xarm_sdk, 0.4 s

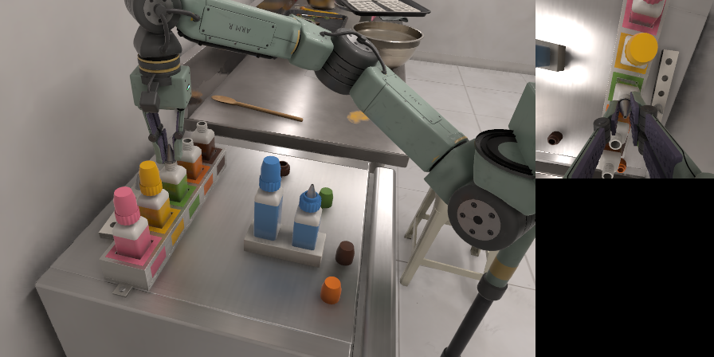R 781 29 150, 0 0 -100, 97 23 0, 15. Base. Camera 466 581 538, 19 -79 -58, -96 -26 5
arm.set_servo_cartesian([781.0, 28.8, 150.0, -179.8, 0.0, 103.2])
arm.set_gripper_position(105)
base.move(0.0, 0.0, 0.0)

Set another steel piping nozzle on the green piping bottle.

arm.set_servo_cartesian([781.1, 29.2, 146.4, -179.8, -0.1, 103.3])
arm.set_gripper_position(80)
base.move(0.0, 0.1, 0.0)
